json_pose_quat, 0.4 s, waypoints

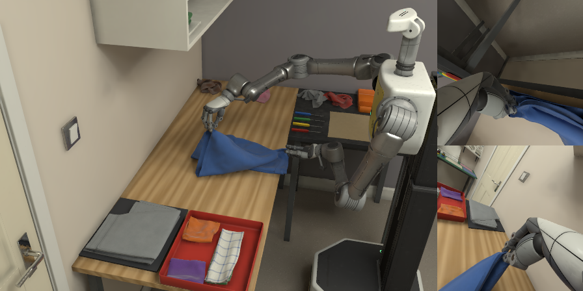R 792 27 234, 18 19 -97, 66 71 26, 0, tips 17 42 134, 26 54 135, 7 54 137, -12 51 131. L 463 -182 33, 99 9 9, -13 74 66, 0, tips 18 -47 135, 27 -56 136, 8 -55 135, -11 -51 132. Base. Camera 359 1663 1195, 20 -83 -53, -97 -24 0
{"right": {"position": [0.792, 0.027, 0.234], "rotation": [0.051, 0.363, 0.923, 0.122], "gripper": 0.000, "thumb": [0.017, 0.042, 0.134], "index": [0.026, 0.054, 0.135], "middle": [0.007, 0.054, 0.137], "ring": [-0.012, 0.051, 0.131]}, "left": {"position": [0.463, -0.182, 0.033], "rotation": [0.678, 0.209, 0.640, 0.295], "gripper": 0.000, "thumb": [0.018, -0.047, 0.135], "index": [0.027, -0.056, 0.136], "middle": [0.008, -0.055, 0.135], "ring": [-0.011, -0.051, 0.132]}, "base": [0.000, 0.000, 0.000]}

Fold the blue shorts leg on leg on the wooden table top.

{"right": {"position": [0.823, -0.017, 0.234], "rotation": [0.065, 0.397, 0.905, 0.141], "thumb": [0.020, 0.065, 0.124], "index": [0.022, 0.041, 0.129], "middle": [0.006, 0.044, 0.132], "ring": [-0.012, 0.052, 0.131]}, "left": {"rotation": [0.677, 0.209, 0.640, 0.296], "thumb": [0.024, -0.091, 0.107], "index": [0.018, -0.029, 0.122], "middle": [0.006, -0.041, 0.128], "ring": [-0.011, -0.051, 0.131]}}
